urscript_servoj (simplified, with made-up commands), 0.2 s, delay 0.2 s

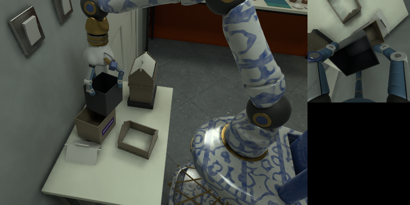R joints 22 34 32 78 -10 70 -16, 585 23 199, 1 14 -99, 91 41 7, 97, tips 0 -62 147, 43 25 147, -50 29 147. Torso joints 472. Camera 290 451 656, 16 -66 -74, -95 -30 6
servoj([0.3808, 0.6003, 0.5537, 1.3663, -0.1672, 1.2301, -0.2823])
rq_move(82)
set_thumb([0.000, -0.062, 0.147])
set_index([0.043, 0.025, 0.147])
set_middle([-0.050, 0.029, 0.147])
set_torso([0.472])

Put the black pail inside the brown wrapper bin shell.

servoj([0.3790, 0.5955, 0.5549, 1.3597, -0.1650, 1.2399, -0.2806])
rq_move(120)
set_thumb([0.000, -0.041, 0.146])
set_index([0.020, 0.012, 0.142])
set_middle([-0.024, 0.014, 0.143])
